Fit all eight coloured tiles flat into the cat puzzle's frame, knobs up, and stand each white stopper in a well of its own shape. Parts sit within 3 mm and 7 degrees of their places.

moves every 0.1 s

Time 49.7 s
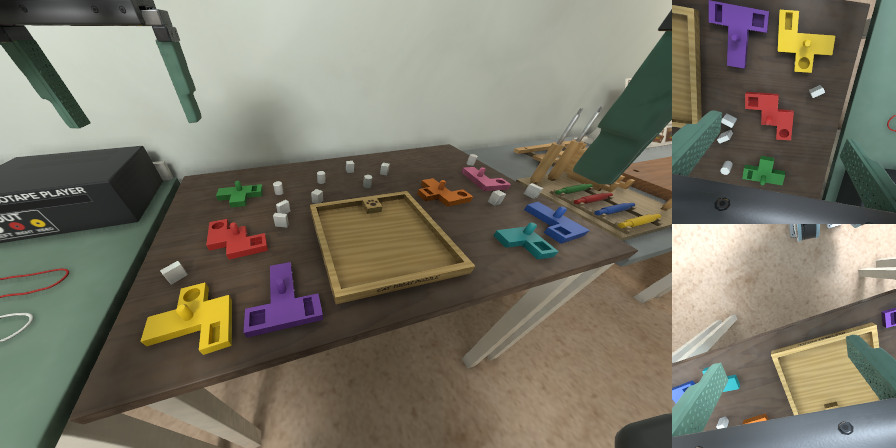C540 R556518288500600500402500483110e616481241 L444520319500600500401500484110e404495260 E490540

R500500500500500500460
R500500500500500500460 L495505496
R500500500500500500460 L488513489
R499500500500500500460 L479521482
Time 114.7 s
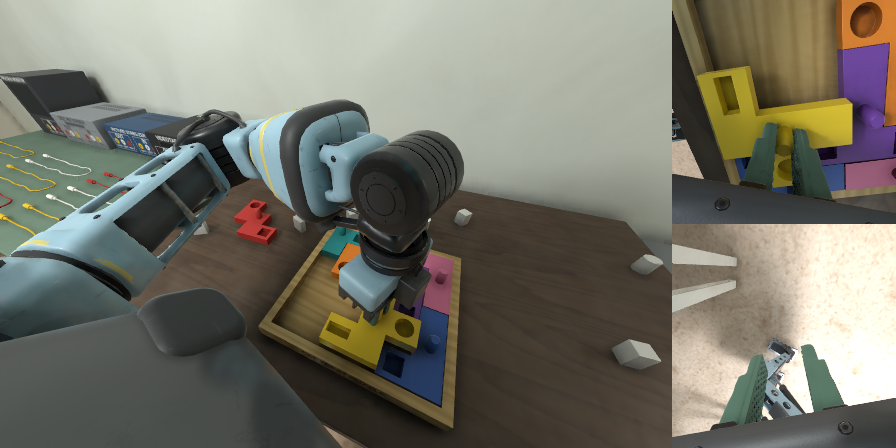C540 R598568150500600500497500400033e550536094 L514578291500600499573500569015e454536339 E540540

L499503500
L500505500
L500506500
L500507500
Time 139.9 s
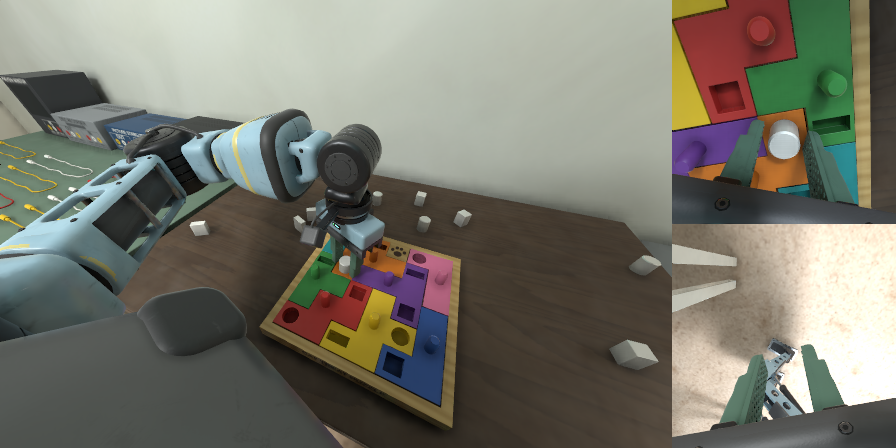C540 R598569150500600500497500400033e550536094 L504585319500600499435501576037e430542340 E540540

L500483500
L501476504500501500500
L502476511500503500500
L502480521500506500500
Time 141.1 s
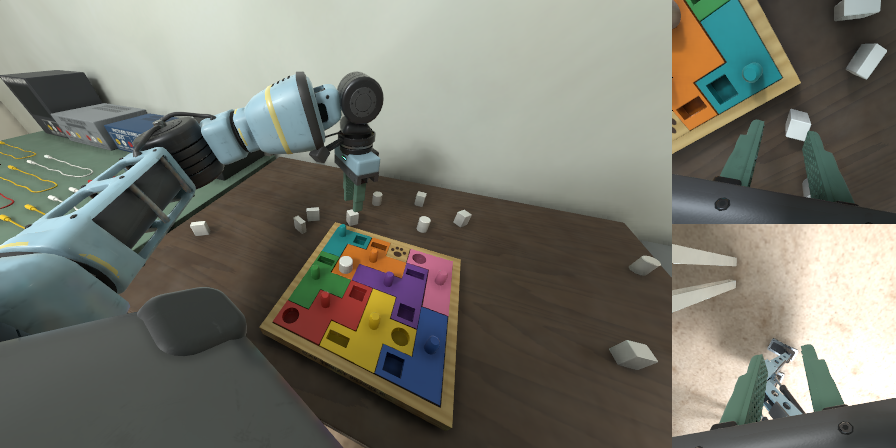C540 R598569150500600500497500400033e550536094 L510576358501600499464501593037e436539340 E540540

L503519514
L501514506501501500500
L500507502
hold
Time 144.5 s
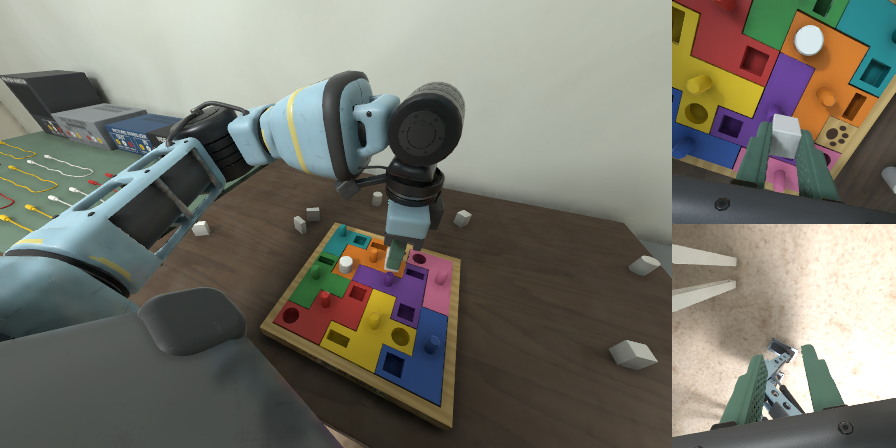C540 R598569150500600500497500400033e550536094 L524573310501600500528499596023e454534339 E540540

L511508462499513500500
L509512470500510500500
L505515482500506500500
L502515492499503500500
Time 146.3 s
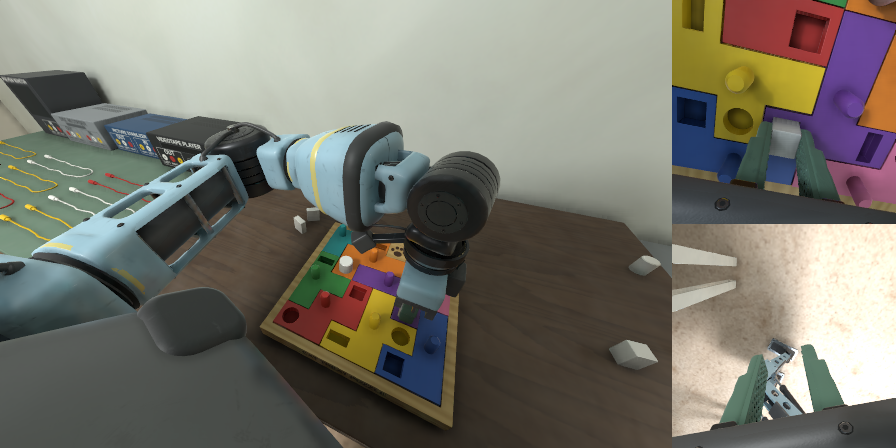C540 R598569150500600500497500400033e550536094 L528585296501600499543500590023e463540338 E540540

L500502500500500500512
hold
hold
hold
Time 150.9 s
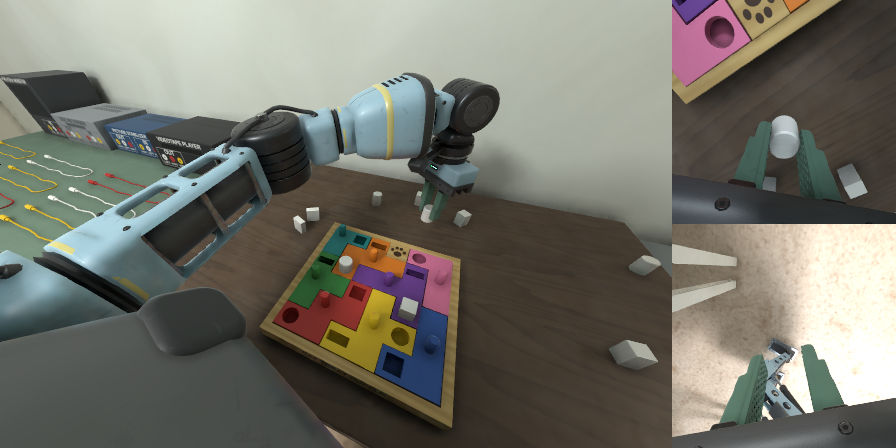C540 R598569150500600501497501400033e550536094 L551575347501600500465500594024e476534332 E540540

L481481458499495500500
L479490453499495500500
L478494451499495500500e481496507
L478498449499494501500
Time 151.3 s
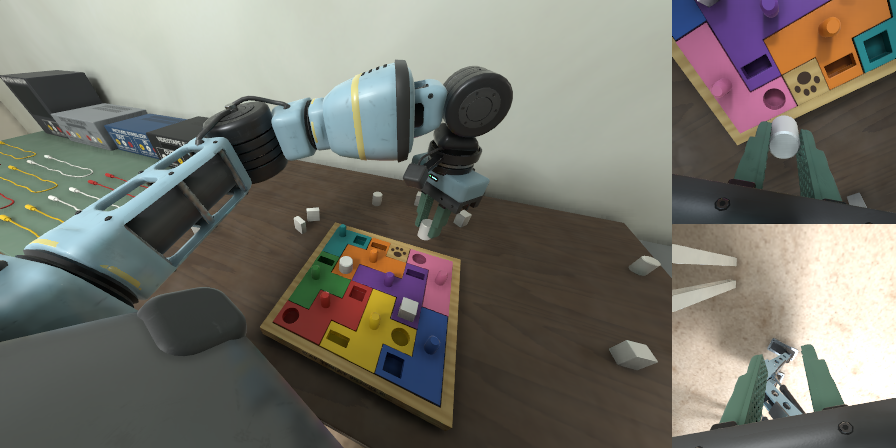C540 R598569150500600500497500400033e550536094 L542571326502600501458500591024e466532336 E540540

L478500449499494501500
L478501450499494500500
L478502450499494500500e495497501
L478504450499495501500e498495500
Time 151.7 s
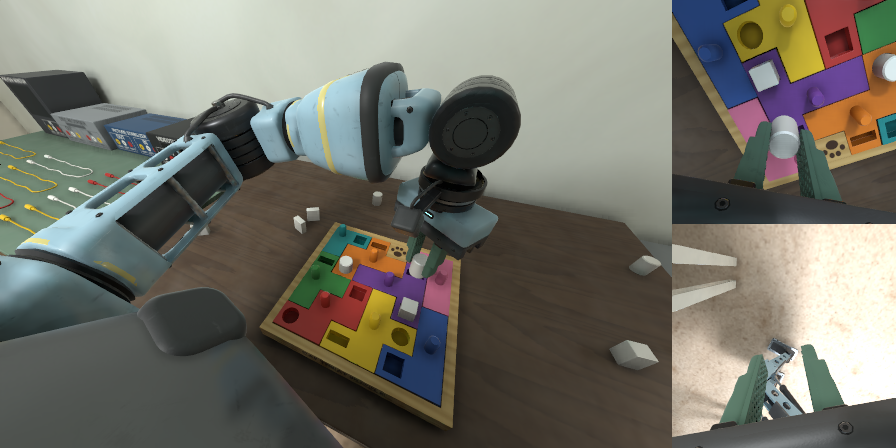C540 R598569150500600500497500400033e550536094 L533571307501600501451500587024e462531337 E540540

L479506450499495501500
L483511457498495500500
L486517467499496500500
L491520480
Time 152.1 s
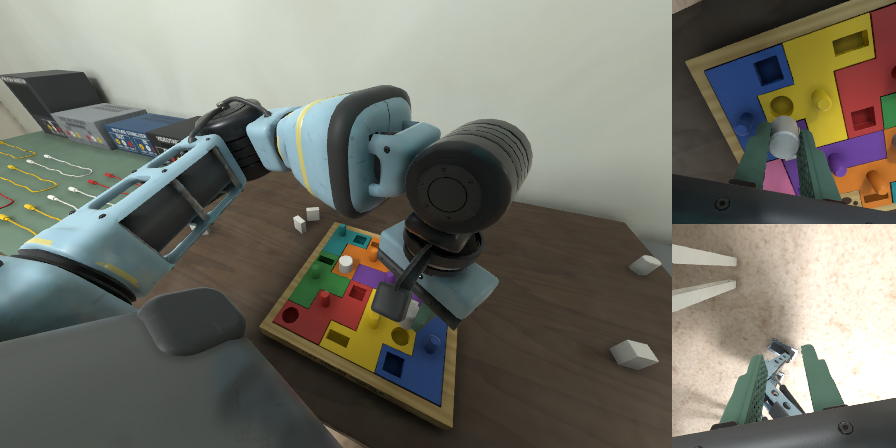C540 R598569150500600500497500400033e550536094 L524577288501600500445500583024e464531336 E540540

L497518491
L499511497
L500504500
hold
hold
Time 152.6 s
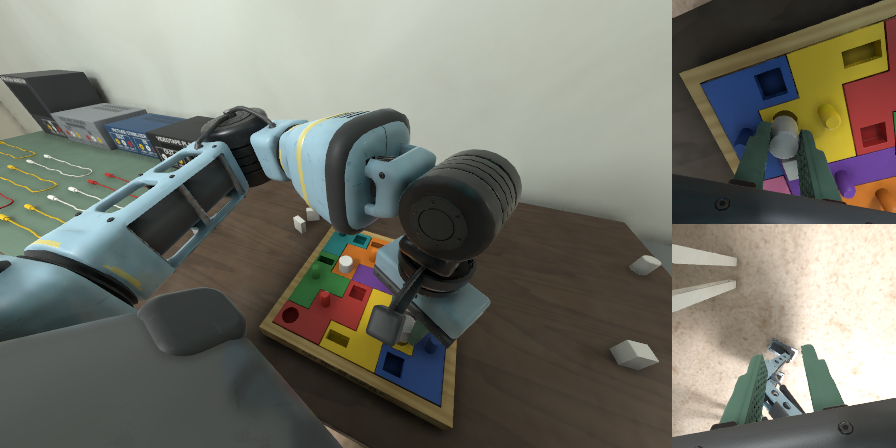C540 R598569150500600500497500400033e550536094 L524580287501600500444500583024e464534337 E540540

L500502500
L499505500
L499506500
L500507500
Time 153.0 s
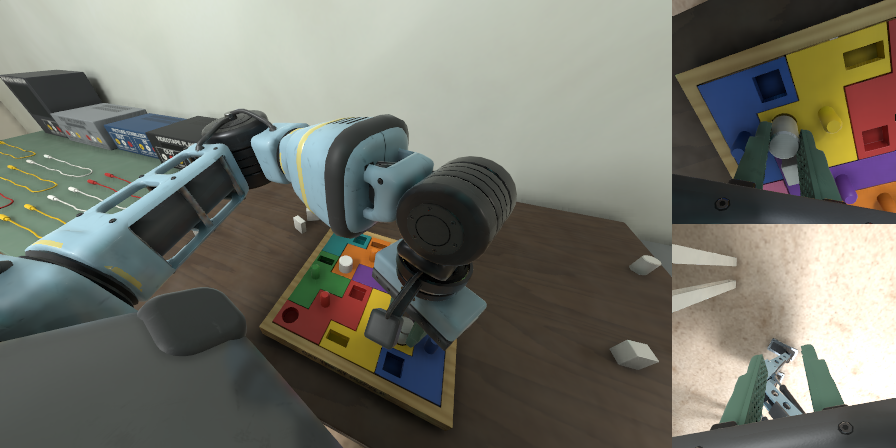C540 R598569150500600500497500400033e550536094 L523582287501600500444500583024e464535337 E540540

L500509500
L500509500
L500505500
L500502500
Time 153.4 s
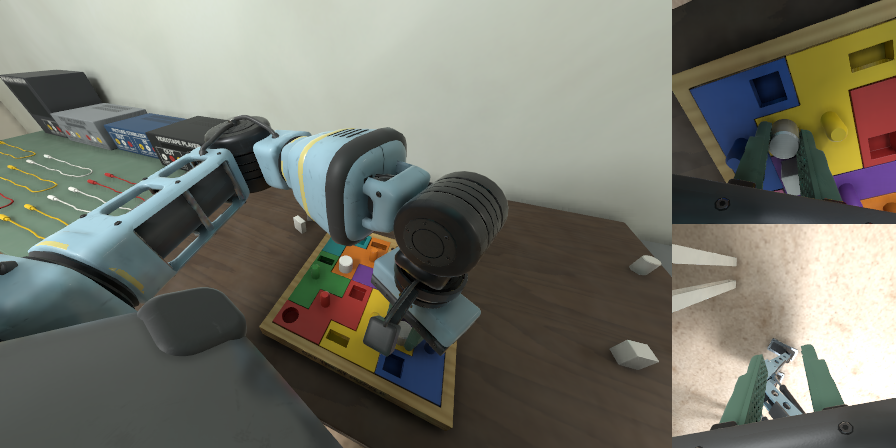C540 R598569150500600500497500400033e550536094 L523585287501600500444500583024e464537337 E540540

hold
hold
L500501500500500500513
hold
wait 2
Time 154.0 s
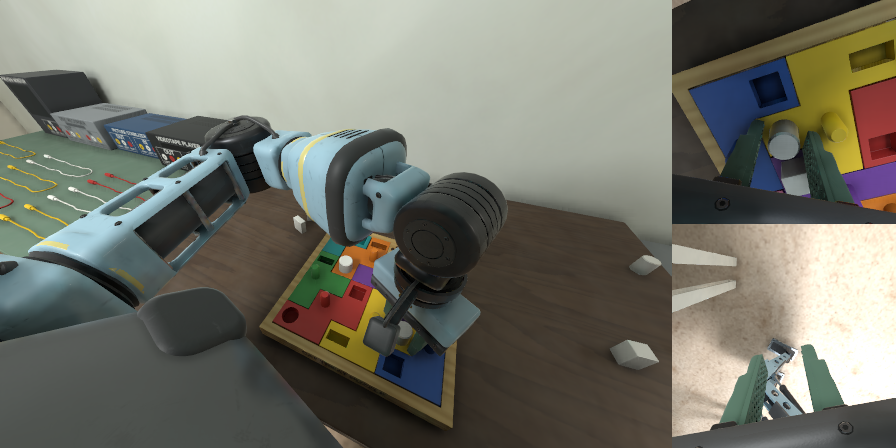C540 R598569150500600500497500400033e550536094 L523586287501600500444500583037e464537337 E540540

L500494500
L500482500
L498474502
L494471505e492482500
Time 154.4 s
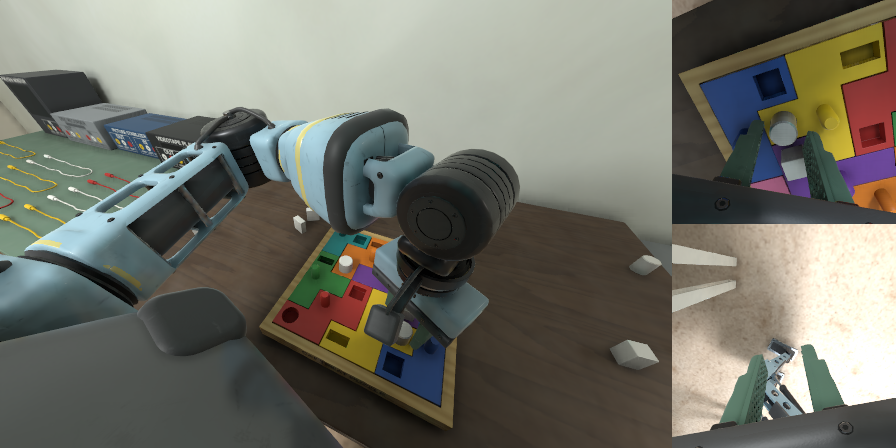C540 R598569150500600500497500400033e550536094 L523579287501600500445500583037e464534337 E540540

L486475511500502500494
L476482519500503500500
L468490525500504500500
L462496529500505500500
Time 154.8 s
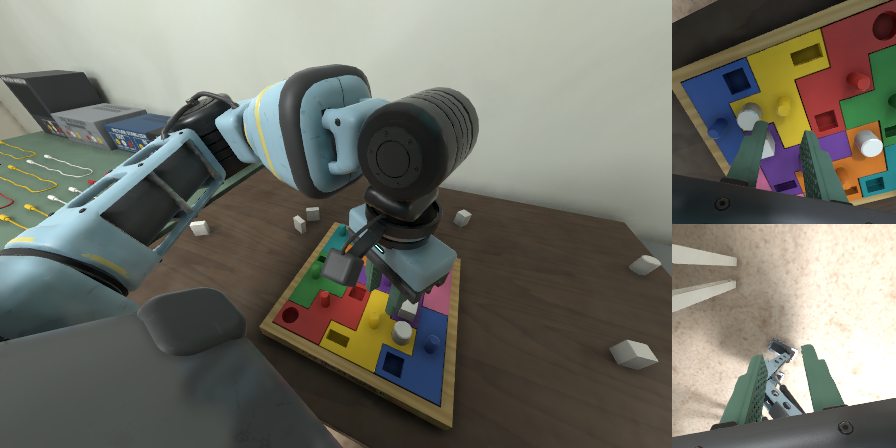C540 R598569150500600500497500400033e550536094 L515571293501600500447501585031e451531339 E540540

L459500531500505500500
L457501531500505501500e443506499
L457500530500505501500
L457500529500505500500
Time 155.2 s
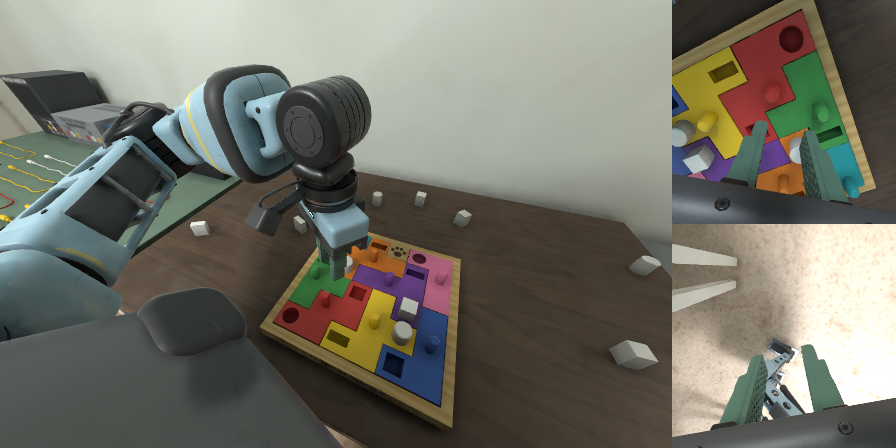C540 R598569150500600501497501400033e550536094 L495571308501600500455501589031e425534339 E540540

L456500529500505501500
L455500528500505501500
L456500527500505500500
L456500527501505500500
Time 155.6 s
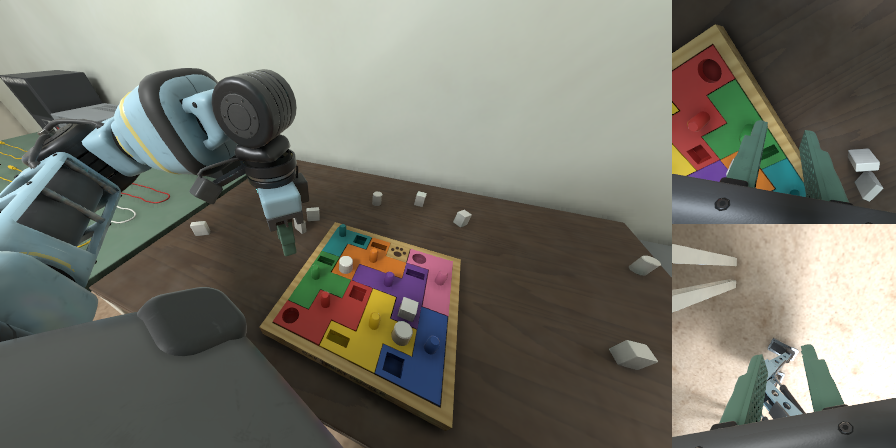C540 R598569150500600501497501400033e550536094 L476571321502600499462501593031e401538331 E540540

L455500527501505501500
L455500527500505501500
L455500526500505501500
L454501525500505500500
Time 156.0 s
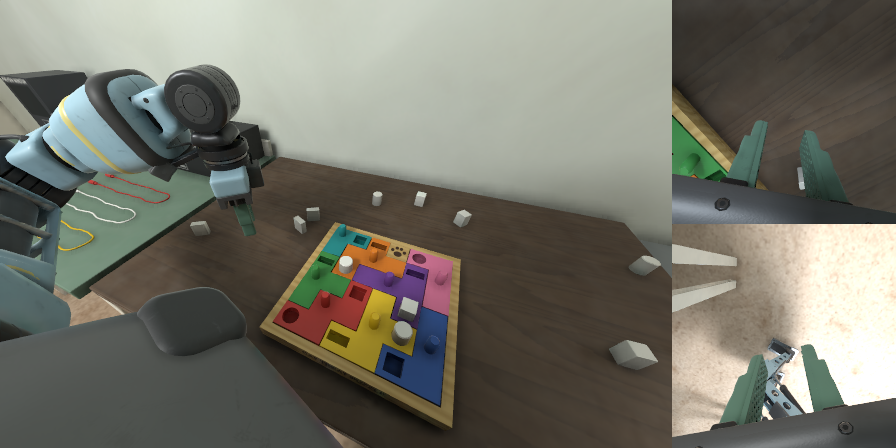C540 R598569150500600501497501400033e550536094 L456571333501600499469501595031e383540319 E540540

L454501524500505500500
L454501523501505501500e476504474
L454503523501505501500
L453507522500505500500
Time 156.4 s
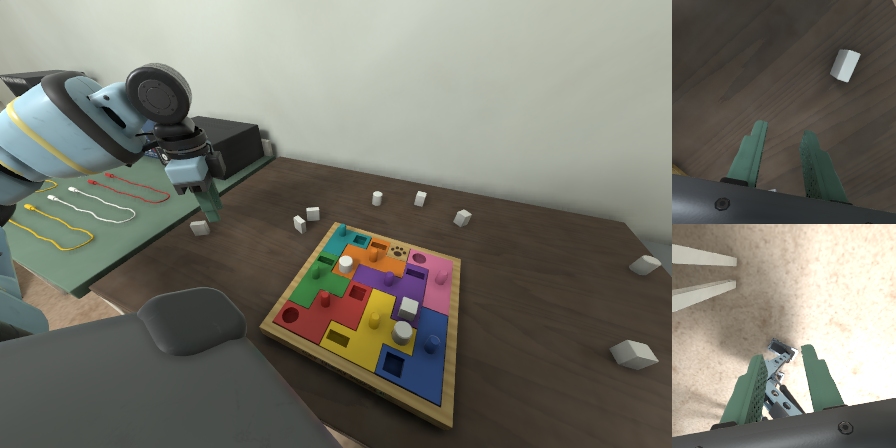C540 R598569150500600500497500400033e550536094 L436571344502600500477501597031e372541306 E540540

L457513519500505500500
L464518515500504501500
L475520510e492504487
L487519506501501501500
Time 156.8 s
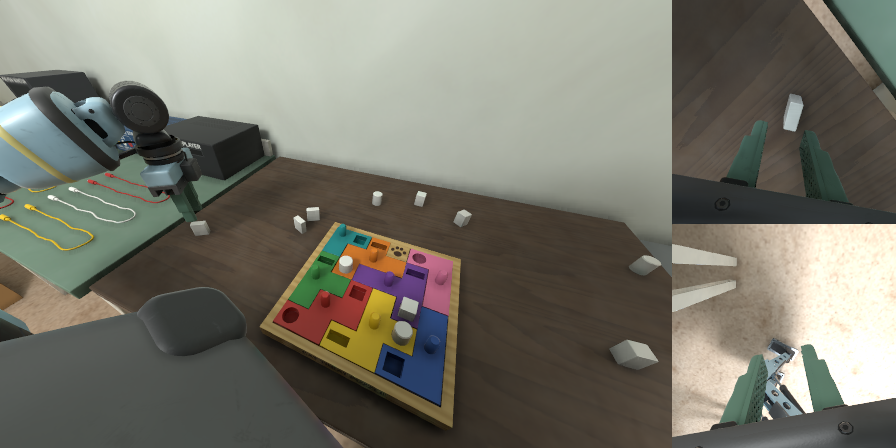C540 R598569150500600501497501400033e550536094 L421578350501600499482502598031e367542297 E540540

L495514503501501500500
L498507500
hold
hold
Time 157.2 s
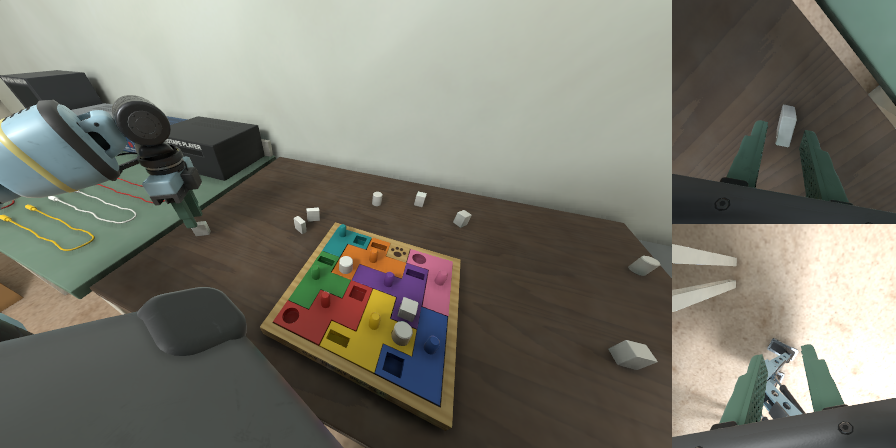C540 R598570150500600500497500400033e550536094 L418583351502600499483501599031e366543296 E540540

hold
L501504501
L501509502
L500512501
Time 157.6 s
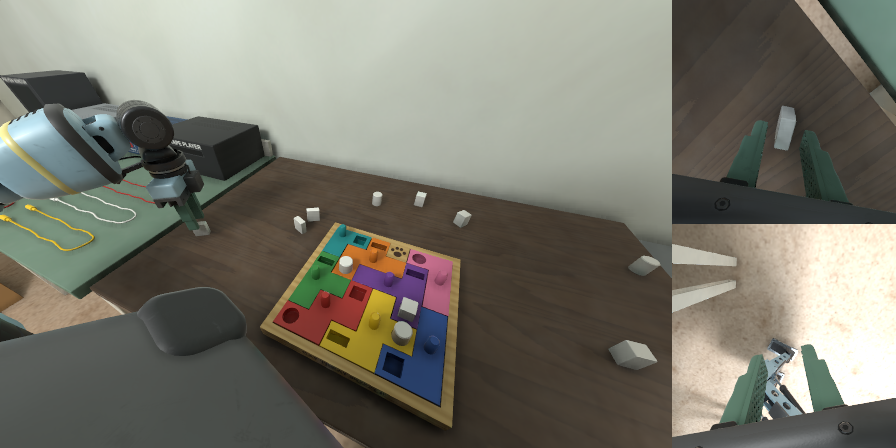C540 R598570150500600500497500400033e550536094 L419585352501600499483501599031e366543296 E540540

L500512500
L500509500
L501507500
hold
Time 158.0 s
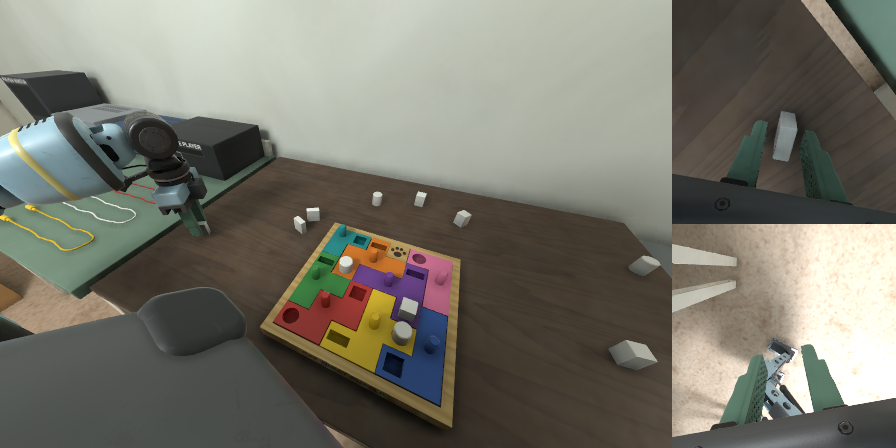C540 R598569150500600500497500400033e550536094 L419589352501600499483501598031e366543295 E540540

hold
L500500501500500500469
hold
L500500500
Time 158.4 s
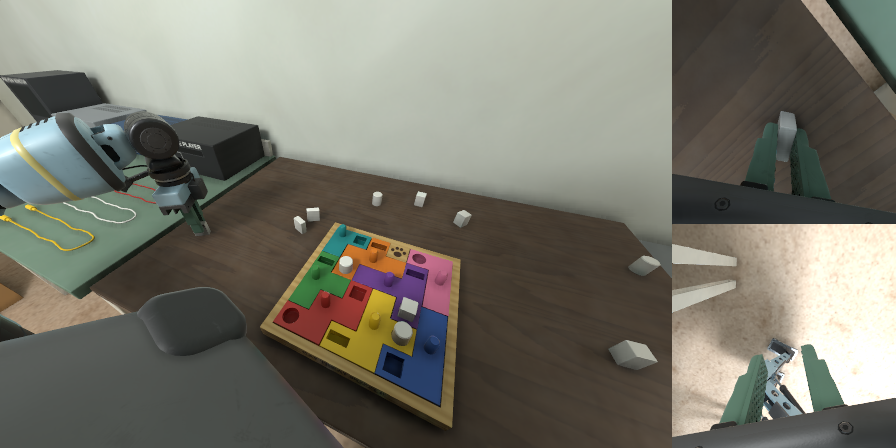C540 R598570150500600500497500400033e550536094 L419589352501600499483501598013e366543296 E540540

hold
hold
hold
L501489500
L504477499500501500500
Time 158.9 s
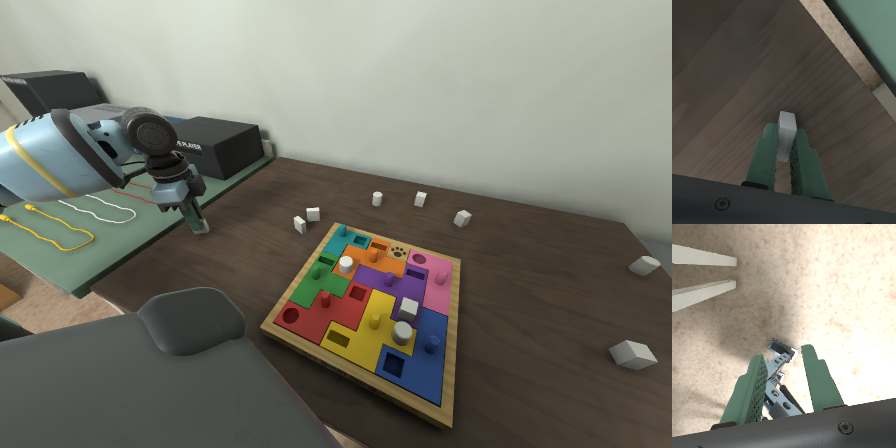C540 R598569150500600500497500400033e550536094 L419586352501600500483501599013e366542296 E540540

L512472495500503500500
L522472492500505500500
L534477489500507500500
L542484486500509500500
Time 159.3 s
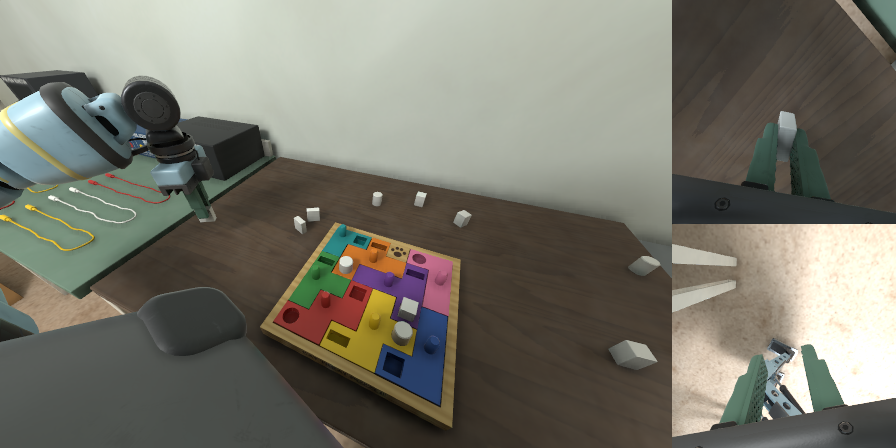C540 R598569150500600500497500400033e550536094 L431575348501600500492500600013e369542302 E540540

L546490484500511500500
L548495483500511500500
L548498483499511500500
L548500483499511500500
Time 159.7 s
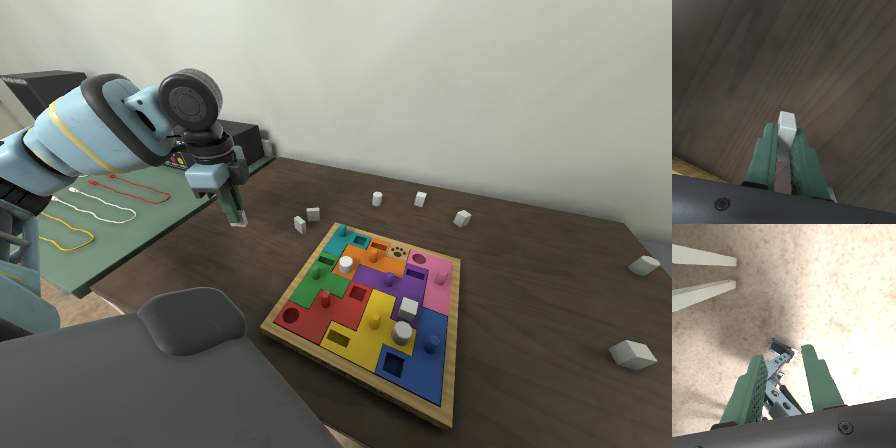C540 R598569150500600500497500400033e550536094 L452573340500600499509501600013e379541315 E540540

L547500483500511499500
L547500483500511499500e534497529
Re499499500 L548500483500511500500e539494528
L548501483500511500500
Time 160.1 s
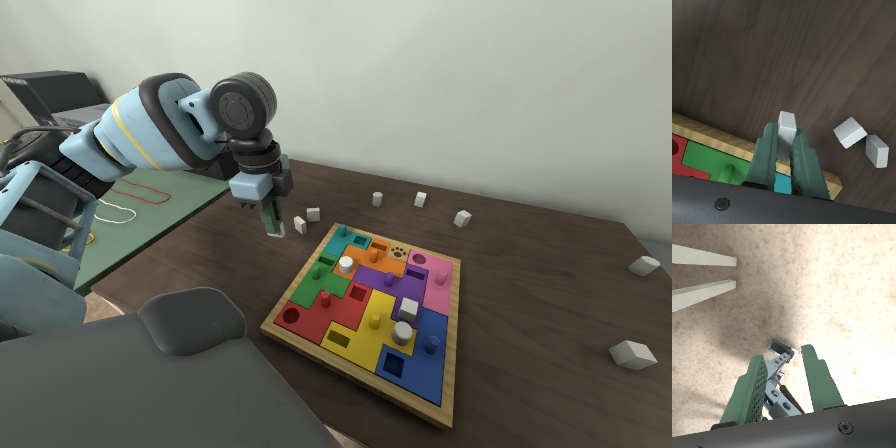C540 R598569150500600500497500400033e550536094 L472573332500600500526500597013e395539328 E540540

L547503483500510500500
L545506483500510499500
L539509486500509499500
L532512489500507500500
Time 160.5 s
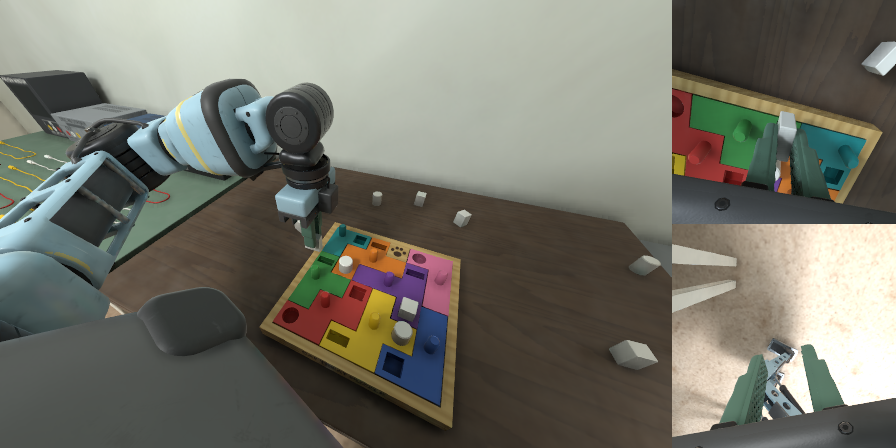C540 R598569150500600500497500400033e550536094 L491576325500600500539500592013e414539337 E540540

L520514493500505500500
L510514496
L503509499500501499500
hold
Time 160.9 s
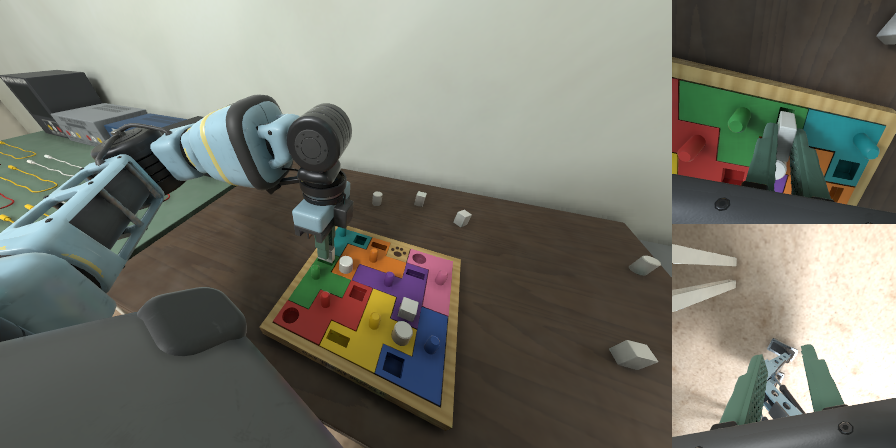C540 R598569150500600500497500400033e550536094 L495581324501600500542500591013e420541338 E540540

L500500500
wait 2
L499501500
L499502500e499496499
L500504500
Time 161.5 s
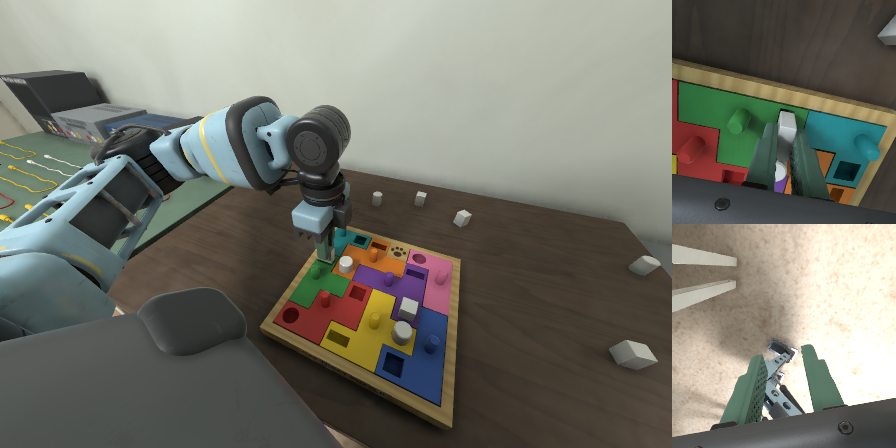C540 R598570150500600500497500400033e550536094 L495581324501600500542500591013e420541338 E540540

L500507500
L500510500
L500509500
hold
